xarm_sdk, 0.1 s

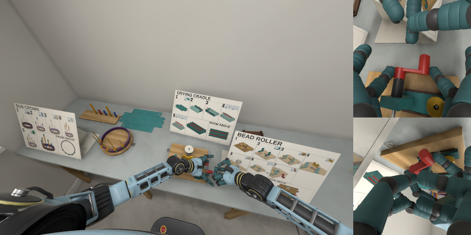R 417 -134 101, 47 53 -71, -82 55 -14, 0, tips 2 1 132, 19 13 106, -19 13 106, -19 -12 106. L 422 -100 79, 32 -75 -57, -92 -11 -37, 112, tips 19 76 127, 19 -61 131, -19 -33 135, -19 33 135. Base. Camera 130 15 761, 66 14 -74, 21 -98 0
right.set_servo_cartesian([416.9, -133.6, 101.4, -168.6, 43.9, -115.7])
right.set_gripper_position(0)
right.move_thumb(1.5, 0.6, 132.0)
right.move_index(18.6, 12.9, 105.6)
right.move_middle(-18.6, 12.6, 105.6)
right.move_ring(-18.6, -12.3, 105.6)
left.set_servo_cartesian([421.9, -99.7, 79.4, -147.0, -46.8, -108.5])
left.set_gripper_position(850)
left.move_thumb(18.7, 75.6, 127.0)
left.move_index(18.6, -60.7, 130.8)
left.move_middle(-18.6, -32.9, 134.5)
left.move_ring(-18.6, 33.0, 134.6)
base.move(0.0, 0.0, 0.0)

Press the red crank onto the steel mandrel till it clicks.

right.set_servo_cartesian([431.7, -122.4, 86.7, -168.6, 43.8, -115.7])
right.move_index(18.6, 13.2, 106.0)
right.move_middle(-18.6, 12.7, 105.5)
right.move_ring(-18.6, -12.4, 105.5)
left.set_servo_cartesian([421.9, -99.4, 79.5, -147.0, -46.8, -108.5])
left.move_index(18.6, -60.6, 130.9)
left.move_middle(-18.6, -23.5, 133.6)
left.move_ring(-18.6, 23.3, 133.7)
